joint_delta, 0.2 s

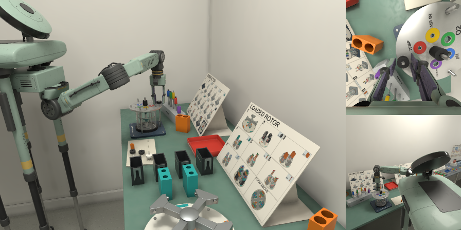R joints 12 115 -87 91 -65 92 166, 645 314 175, 0 0 -100, -100 -7 0, 37. Torso joints 618. Base. Camera 985 -1035 624, -18 91 -36, 98 18 -3

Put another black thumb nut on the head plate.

R510518523487518525470500 B500500500
